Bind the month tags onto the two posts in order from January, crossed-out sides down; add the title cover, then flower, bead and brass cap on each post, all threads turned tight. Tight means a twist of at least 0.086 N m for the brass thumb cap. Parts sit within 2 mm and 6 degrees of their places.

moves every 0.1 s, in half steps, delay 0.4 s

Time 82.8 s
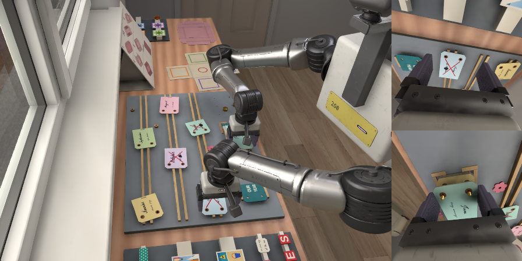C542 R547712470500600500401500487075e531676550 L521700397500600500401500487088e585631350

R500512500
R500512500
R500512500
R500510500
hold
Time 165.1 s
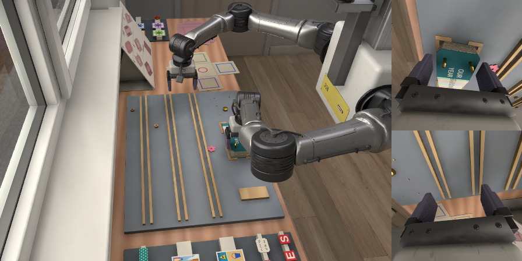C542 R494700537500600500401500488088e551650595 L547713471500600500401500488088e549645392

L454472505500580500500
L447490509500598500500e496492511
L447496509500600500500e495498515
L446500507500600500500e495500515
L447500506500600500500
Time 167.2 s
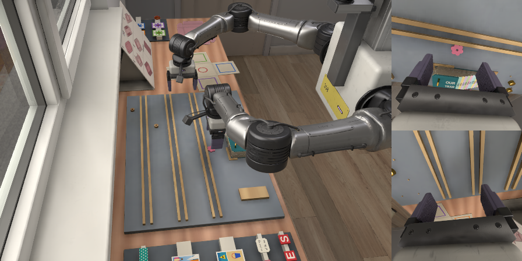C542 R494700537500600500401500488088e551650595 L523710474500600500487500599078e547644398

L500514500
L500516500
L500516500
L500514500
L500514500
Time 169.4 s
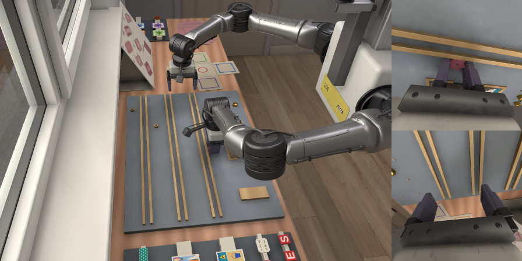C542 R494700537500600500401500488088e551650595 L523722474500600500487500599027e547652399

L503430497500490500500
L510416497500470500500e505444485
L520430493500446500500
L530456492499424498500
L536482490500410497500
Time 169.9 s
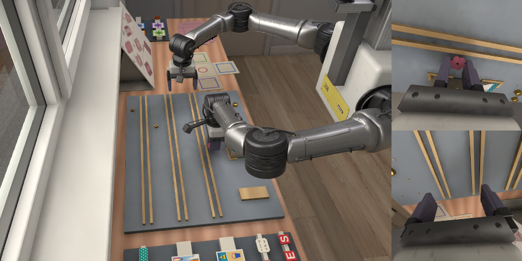C542 R494700537500600500401500488088e551650595 L523714473500600500485500599027e547647398

L538494489502404499500e507490481
L538498489500404500500e507490481
L538500489500404500500e505494488
L536504490500408500500e505496488
L532506491500416500500
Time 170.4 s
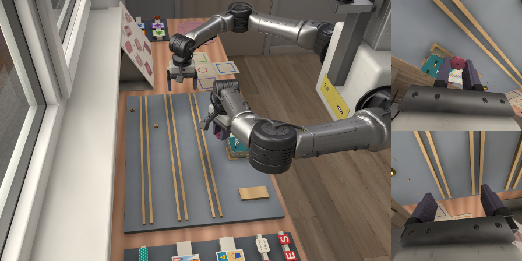C542 R494700537500600500401500488088e551651595 L531703471500600500426500568027e549640393

L528510492499434498500
L520516493499456498500
L513516497500476500500
hold
L500502500
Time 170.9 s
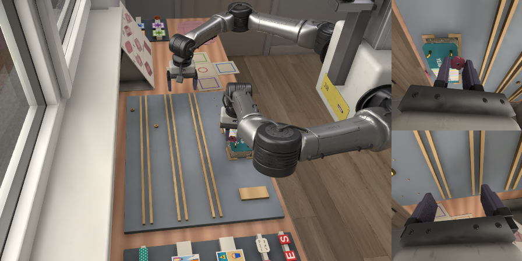C542 R494700537500600500401500488088e551650595 L540704469500600500400500498027e550639390

hold
hold
hold
L498504501
L498506501
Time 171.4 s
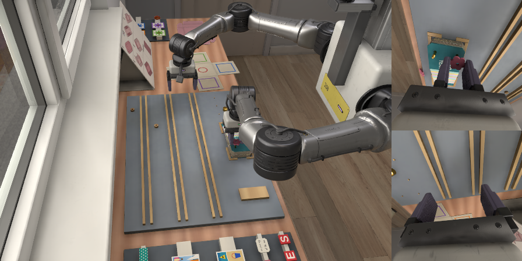C542 R494700537500600500401500488088e551650595 L541706468500600500401500487027e550641389

L501508502
L501510502
L500512500
L499510498
L500510500
L500510500
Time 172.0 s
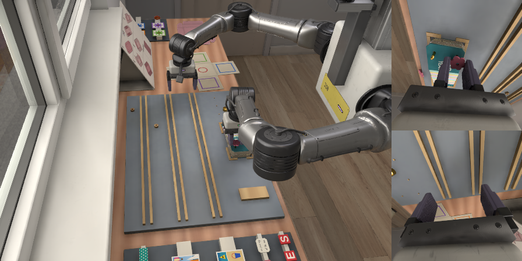C542 R494700537500600500401500488088e551650595 L541708469500600500401500488027e550642390

L500500500
hold
hold
hold
hold
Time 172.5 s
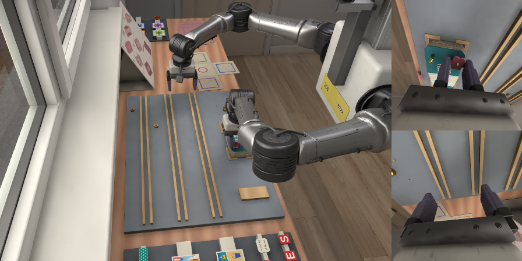C542 R493700537500600500401500488088e551650595 L541709468500600500401500487027e550643390

hold
hold
L501500502
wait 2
L500504500
L500506500
L500508500
L500510500
L500512500
L500508500
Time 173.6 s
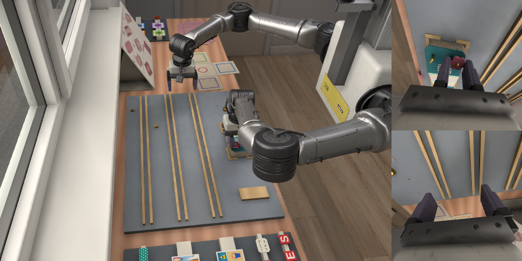C542 R494700537500600500401500488088e551650595 L541710469500600500401500488027e550643390

hold
hold
L500500500500500500514
hold
hold
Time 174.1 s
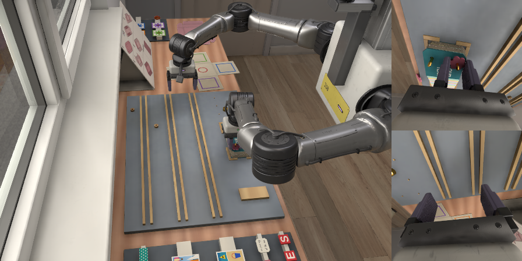C542 R494700537500600500401500488088e551650595 L541712469500600500401500487027e550645390

hold
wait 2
R495500507 L500494500
R480500532 L505466503497506500500
R461500559 L511444509492518499500
R450500577 L523454527482544500500
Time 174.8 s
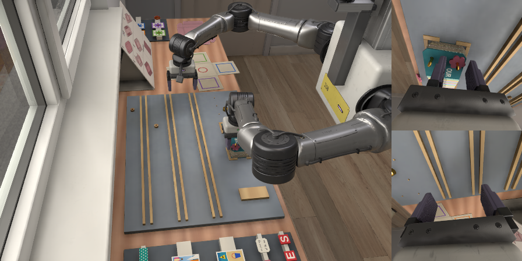C542 R494700537500600500401500488088e551650595 L541712469500600500401500487041e550645390

R450500577 L534480542471566503500
R462500564 L540496550467578507500e476466610
R475500542 L540498550467580510500e482464615
R489500518 L537498547469580516500
L536498548472578519500
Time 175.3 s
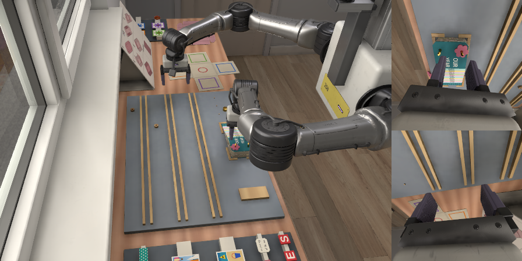C542 R484700551501600500401501488088e552650596 L546703473497599488401499516041e547637400

R500500500 L536498551475578524500
L537498555479578528500
L535498557483578530500
L534506555488574529500
L525534539493554522500
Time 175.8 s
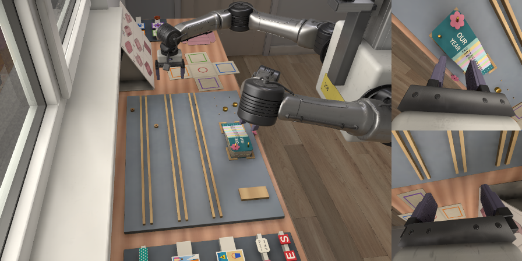C542 R481700556500600500401500488088e552650596 L555703487467591473437500578041e545629429

L514560522498530513500e501546544
L505560509e492566515
L501544502e492556499
L500522500500500500500
hold
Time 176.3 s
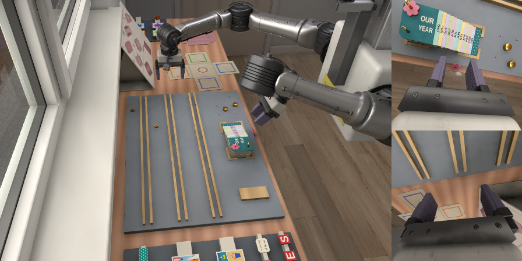C542 R481700557500600500401500488088e552650596 L563709498438578491486501599041e548629449

hold
hold
hold
L500502500502500499500
L497516500502500493500
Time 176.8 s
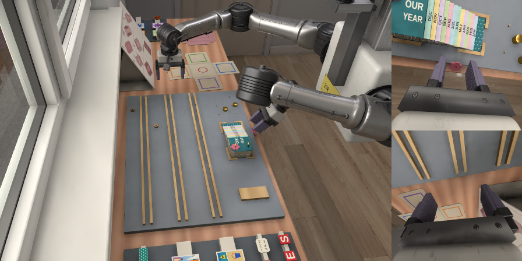C542 R481700557500600500401500488088e552651596 L563715499437578492488501599041e547636449

L494528500501500486500
L493530501501500489500e493528482
L493522501e493532482
L496514501e496520493
Le499506498
hold
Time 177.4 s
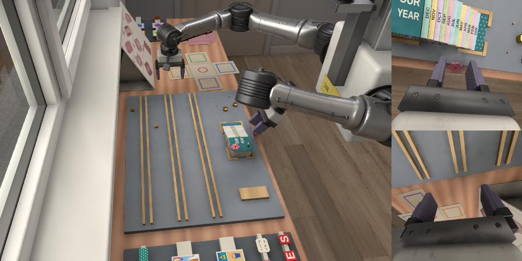C542 R481700556500600500401500488088e552651596 L562719499442581492487501599041e546640446

hold
L499500498500500500478
hold
hold
hold
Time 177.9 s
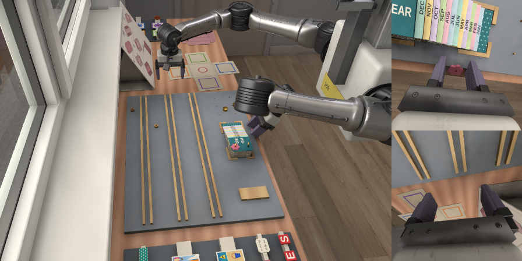C542 R481700556500600500401500488088e552650596 L561721499443582493488500599041e545642446

hold
hold
L500496500
L500470500
L499440498500498500500
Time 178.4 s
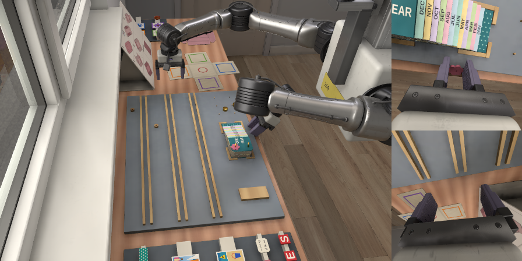C542 R481700557500600500401500488088e552650596 L561721499443582493488500599028e545642445

L498420488502486493500
L494418474503468485500
L492442457508448475500
L491474447512432468500
L490496442517424467500
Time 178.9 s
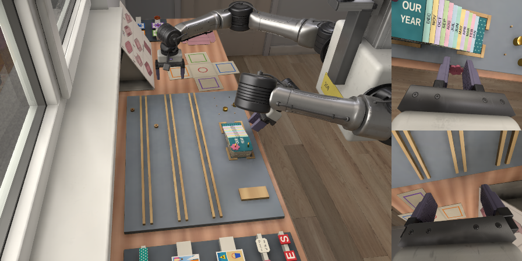C542 R481700557500600500401500488088e552650596 L561711498445583491484500599028e545635442

L490502442521422469500
L490502445525422474500
L487502448529422478500
L486502449533422483500
L487502451534424487500e531532382
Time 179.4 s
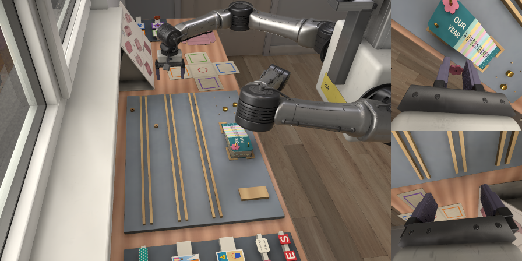C542 R481700557500600500401500488088e552650596 L559703485478595479431500573028e543638419

L485504452533428493500e537524392
L484508456530436495500e542528401
L487514466523454499500
L491518477513472500500
L495516488506488500500
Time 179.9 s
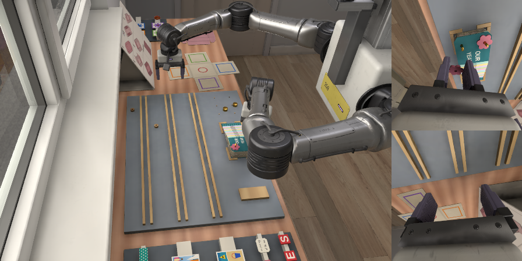C542 R481700556500600500401500488088e552650596 L555703471500600502401500512028e550647390

hold
hold
L500500500
hold
L500502500
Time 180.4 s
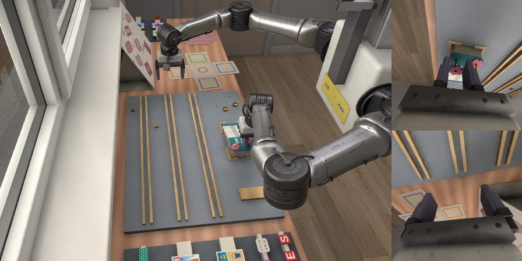C542 R481700557500600500401500488088e552650596 L553706466499599514401500488028e556652378

L500506500
L500508500
L500510500
L500510500
L500512500
L500510500
L500510500
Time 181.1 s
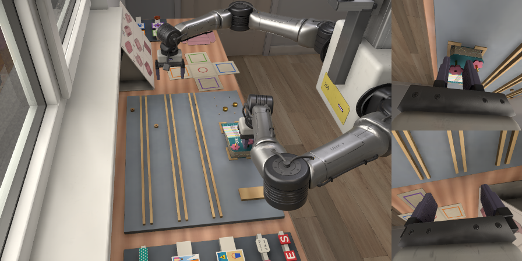C542 R481700556500600500401500488088e552650596 L553708466499599514401500488028e556653378

L500512500
L500500500
hold
hold
hold
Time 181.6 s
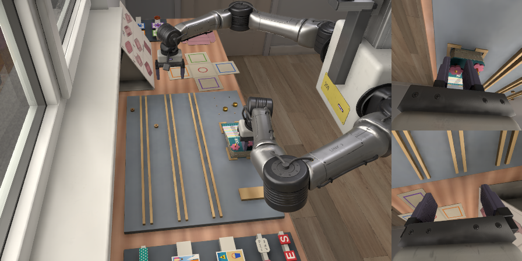C542 R481700556500600500401500488088e552650596 L553711466499599514401500488028e556655378

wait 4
L499500498
L499502498
L500504500
L500506500
L500506500
L500506500
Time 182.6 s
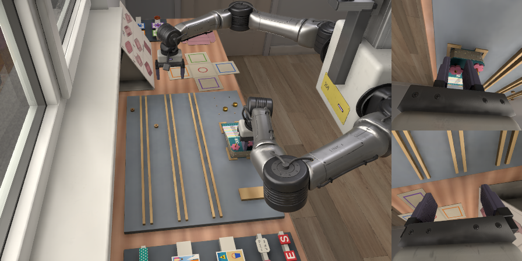C542 R481700557500600500401500488088e552650596 L553710466499599514401500488028e556654378

L500506500
L500506500
hold
hold
hold
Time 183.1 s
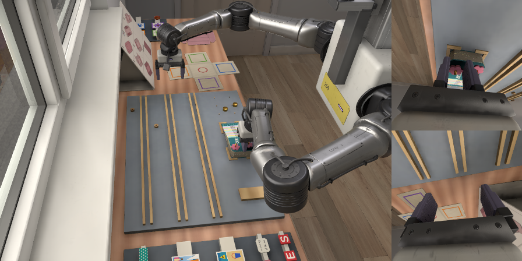C542 R481700556500600500401500488088e552650596 L553711466499599514401500488028e556655378

R500500500500500500460 L500498500500498500510
R500500500500500500460 L500498500500498500507
R500500500500500500460 L500500500500500500500
hold
R500500500500500500460
R500500500500500500460
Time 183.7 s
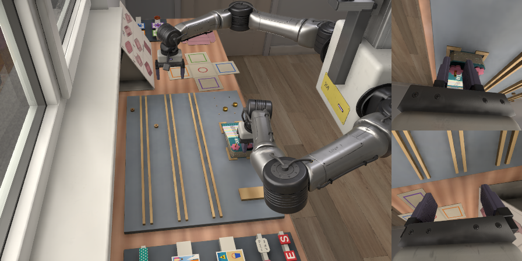C542 R481700556500600500401500488088e552650596 L553712466499599514401500487028e556655378

R500500500500500500465
hold
hold
hold
hold
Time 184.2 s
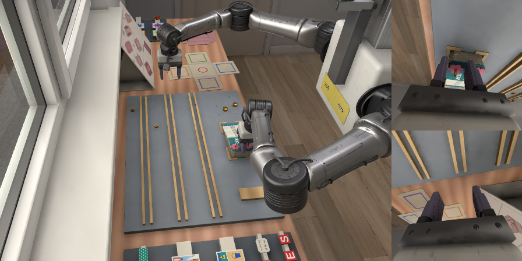C542 R481700556500600500401500488050e552650596 L553712466499599514401500487035e556656378

hold
R494502492497510500500 L499486498
R479508476489530499500 L496458493
R465514459480550501500 L484444475
R453518445475566505500 L463460442497500500500
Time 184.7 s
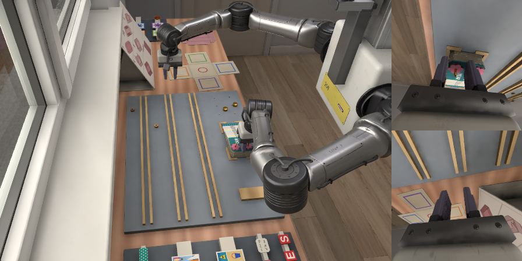C542 R481700556500600500401500488028e552650596 L553712466499599514401500487035e556656378

R449520441474572506500 L450482417494500500500
R449522441474574509500 L445494408494500500500
R448520442475574514500 L445496408494500500500
R445520445479576518500 L445496408494500500500e544484450
R442518447481576521500 L443494409494500500500
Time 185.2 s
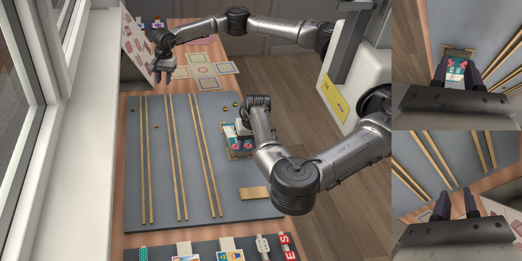C542 R472703546494599484406500533028e548654589 L547703455499599512401500487035e561649370

R437520448483574523500 L442494407494500500500
R432520458487572524500 L442496407494500500500
R430520467491566523500 L445496408494500500500
R435518479494554518500 L443496409494500500500
R450514488498536513500 L443496409493500501500
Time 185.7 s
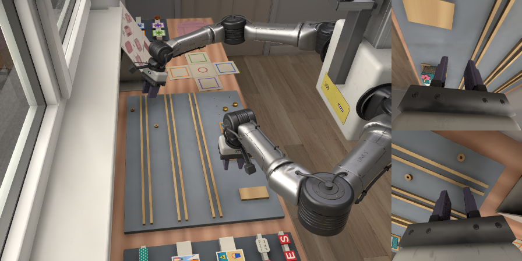C542 R457709532466592479448500585028e544660581 L532701431499600507401500488035e572646357

R468508496501520507500 L446494412e513488491
L450496419496500501500e508492494
R497500503 L457496431496500501500e503498497
R498500501500500500500 L470498452
L482498473497500500500
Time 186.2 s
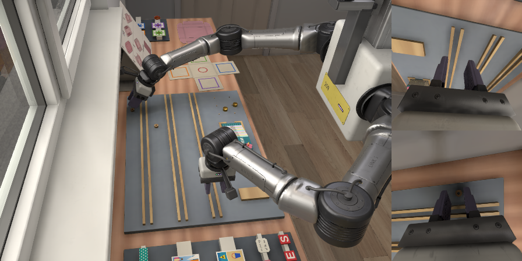C542 R443713526448585492486501599028e539662566 L517700407500600503401500488035e578645352

L492500488
hold
hold
hold
hold
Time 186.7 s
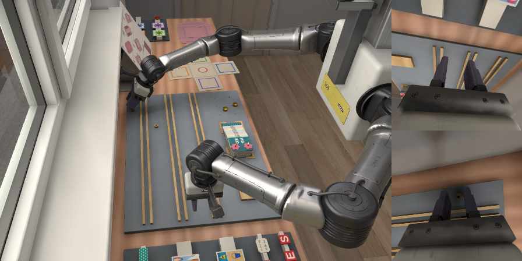C542 R442713527447585493487501599028e539662566 L510700395500600500401500488035e579645352

R497514500
R494530500
R493534498
R493524498
R494512500
R498504501
hold
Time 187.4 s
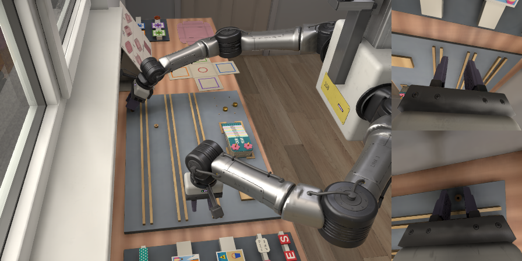C542 R441717527448585493487501599028e539665563 L510700396500600500401500488035e579645352

hold
R500500500500500500480
hold
hold
hold
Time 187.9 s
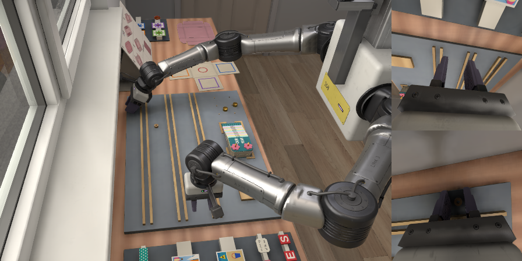C542 R441719526447585493487501599028e539666562 L510700396500600500401500488035e579645352

hold
hold
R500494500
R507470502500500500494
R521444503
R552442508
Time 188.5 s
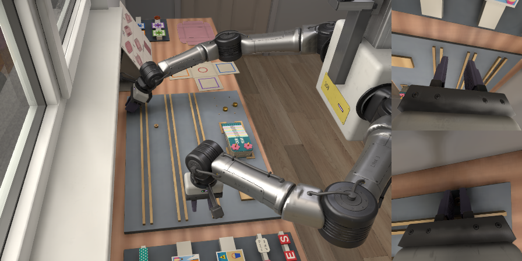C542 R441719526447585493487501599015e539666562 L510700395500600500401500488035e579645352

R583456508
R604472498500492500500
R606478483500480500500e535482581
R601486461500468497500e528486558
R595490445500460497500e521490540
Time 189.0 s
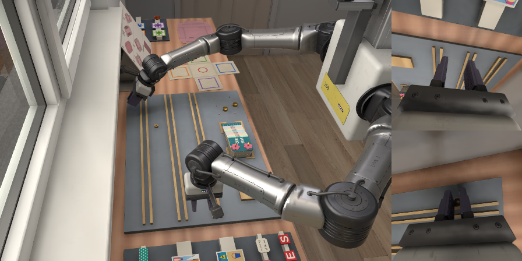C542 R448709527447585493487500599015e542660576 L510700395500600500401500488035e579645352

R593496434499454498500
R593496434499452498500
R595496432499452498500
R592494432500452500500
R592496432500450500500
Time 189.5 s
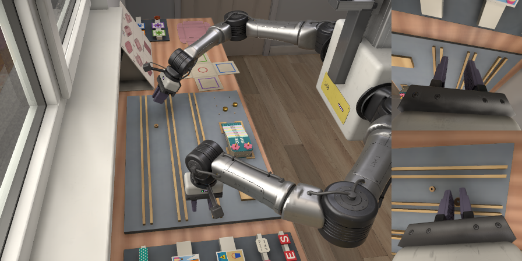C542 R474704519450585481464500593015e549657591 L510700395500600500401500488035e579645352

R595496432499450498500e497494497
R596496434499452498500
R593494434499452498500
R593496434499450498500
R595494435500452500500
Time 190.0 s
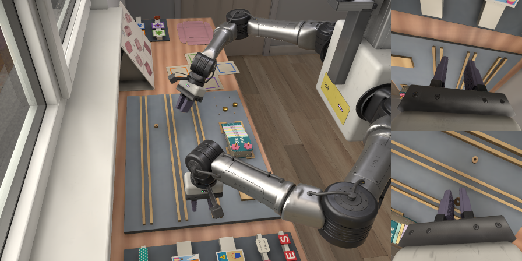C542 R498703502463585462428500570015e550657593 L510700395500600500401500488035e579645352

R596494437500452500500e480496464
R594496438502452499500
R591494438502452499500
R593496439499454498500
R587500444499460498500
